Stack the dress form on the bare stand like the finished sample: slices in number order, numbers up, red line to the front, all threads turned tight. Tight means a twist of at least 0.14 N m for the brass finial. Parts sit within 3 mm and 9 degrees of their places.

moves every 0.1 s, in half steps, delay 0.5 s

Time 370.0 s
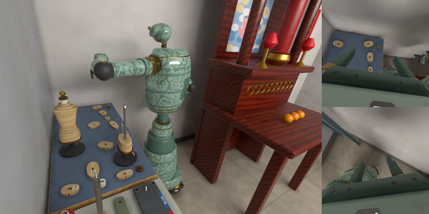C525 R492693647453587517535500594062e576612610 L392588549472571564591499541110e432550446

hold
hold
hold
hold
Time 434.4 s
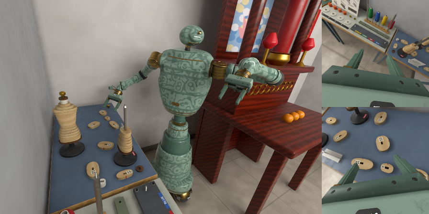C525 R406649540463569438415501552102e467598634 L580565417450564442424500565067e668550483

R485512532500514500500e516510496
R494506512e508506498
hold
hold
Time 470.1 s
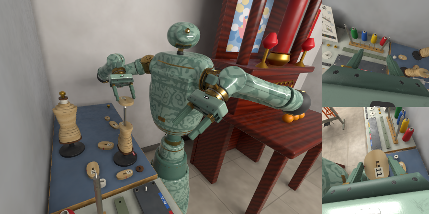C525 R464582432537570439414500449070e409579519 L521565348435564460447500585067e624550385

R500586502e529558528
R500584502e530550530
R500572502e526540525
R500550502
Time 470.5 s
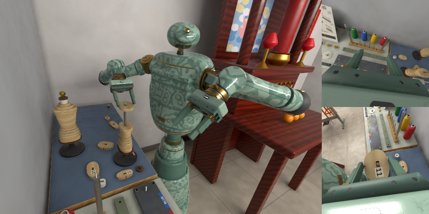C525 R464590432537570439414500448070e411585522 L521565348435564460447500585067e624550385

R500532502500500502516
R500514500
hold
hold
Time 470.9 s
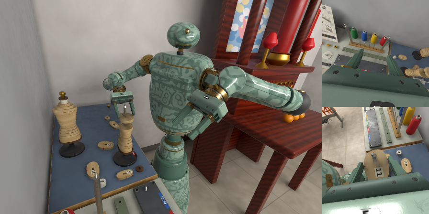C525 R464607432537570439414500448070e417596528 L521565348435564460447500585067e624550385

hold
hold
R489480523500494500500
R475460545500488500500
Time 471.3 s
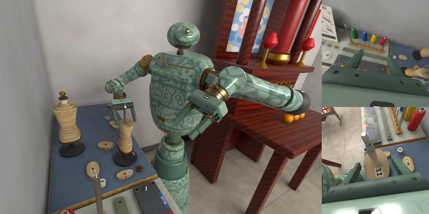C525 R464613432536570439414499448086e419598530 L521565348435564460447500585067e624550385

R465454553502492501500
R461458546505502503500
R461476527512516506500
R461494509516528507500
R459504499516532507500
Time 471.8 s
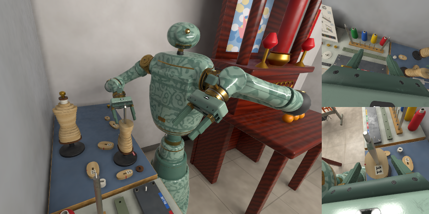C525 R461610436539570440416499445086e416593534 L521565348435564460447500585067e624550385

R456508498516534507500
R456510496518534506500
R458510495517534504500
R460510495517534502500
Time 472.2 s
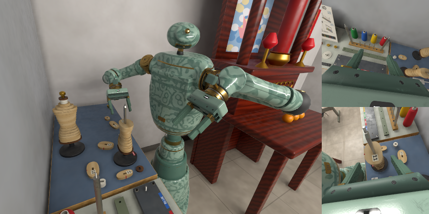C525 R453604443530576442411500454086e413584539 L521565348435564459447500585067e624550385

R462512494517534502500
R464512494515534501500
R464512496515534501500
R466512496514534499500
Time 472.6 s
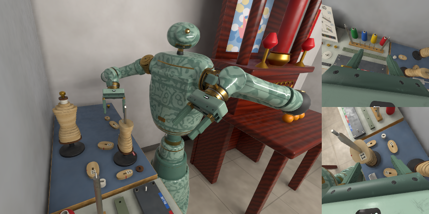C525 R444606442513584447402501478086e411581535 L521565348435564459447500585067e624550385

R466512496514534497500
R469514497514536497500e500498475
R471514499514536497500
R473516498511536495500
